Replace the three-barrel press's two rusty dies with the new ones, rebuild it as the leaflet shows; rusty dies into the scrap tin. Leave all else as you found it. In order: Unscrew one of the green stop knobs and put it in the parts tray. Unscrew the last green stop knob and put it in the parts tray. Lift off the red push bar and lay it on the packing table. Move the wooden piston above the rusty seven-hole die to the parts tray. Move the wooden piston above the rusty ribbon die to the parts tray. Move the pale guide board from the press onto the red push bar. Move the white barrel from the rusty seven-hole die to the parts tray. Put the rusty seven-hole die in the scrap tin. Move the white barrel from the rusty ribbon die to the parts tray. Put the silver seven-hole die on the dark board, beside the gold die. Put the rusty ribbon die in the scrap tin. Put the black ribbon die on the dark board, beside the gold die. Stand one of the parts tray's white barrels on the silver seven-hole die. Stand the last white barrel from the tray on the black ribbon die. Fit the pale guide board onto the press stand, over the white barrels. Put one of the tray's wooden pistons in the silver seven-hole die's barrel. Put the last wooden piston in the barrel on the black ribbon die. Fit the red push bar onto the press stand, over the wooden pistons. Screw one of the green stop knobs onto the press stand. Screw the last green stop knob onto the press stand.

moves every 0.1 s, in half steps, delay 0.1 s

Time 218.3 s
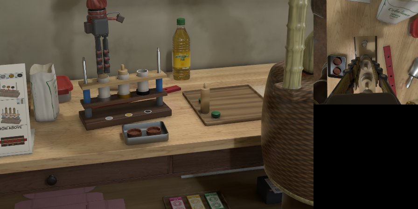C523 R443634657500600500464500593032e529518615

R503512499
R503500499
hold
hold
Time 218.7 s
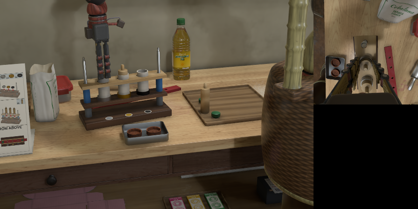C523 R443637657500600500464500593042e528520616

hold
hold
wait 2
R504474498
R506452499500500500503
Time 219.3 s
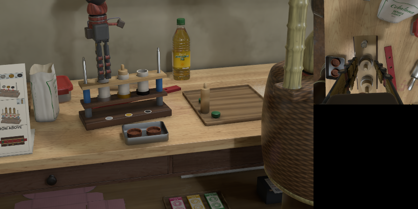C523 R443637657500600500464500593049e528520616

R513428499
R529422499
R553434498
R577460499
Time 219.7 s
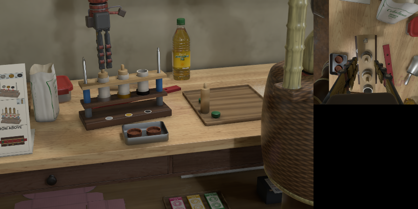C523 R445625657500600500464500593051e532512614

R596488497
R607504499
R613516498
R613520498
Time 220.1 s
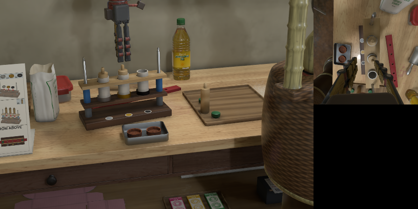C523 R464622657500600500464500593052e544498613

R613522498
R612522500500500500500
R612524502
R612524507
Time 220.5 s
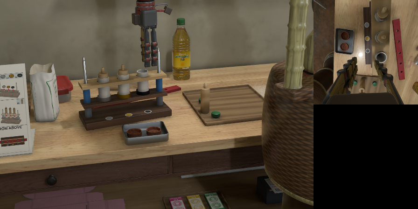C523 R487627657499600500464500593052e556490613

R608528516
R605532524
R605534529
R604534530
